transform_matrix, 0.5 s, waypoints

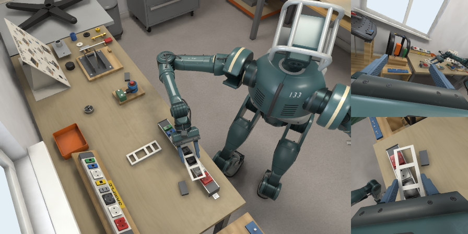R 459 -199 841, 37 50 -78, 79 -61 -1, 58. L 351 438 1036, 71 -70 -7, -69 -71 15, 110. Base. Camera 992 108 1893, -51 -36 -78, -56 83 -2
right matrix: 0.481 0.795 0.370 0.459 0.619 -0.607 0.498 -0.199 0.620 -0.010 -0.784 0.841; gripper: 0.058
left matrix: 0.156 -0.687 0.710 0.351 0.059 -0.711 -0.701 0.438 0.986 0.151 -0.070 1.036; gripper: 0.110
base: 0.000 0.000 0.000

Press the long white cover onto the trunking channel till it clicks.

right matrix: 0.331 0.908 0.256 0.456 0.708 -0.418 0.569 -0.171 0.624 -0.007 -0.782 0.826; gripper: 0.051
left matrix: 0.156 -0.687 0.710 0.351 0.060 -0.710 -0.701 0.438 0.986 0.152 -0.069 1.037
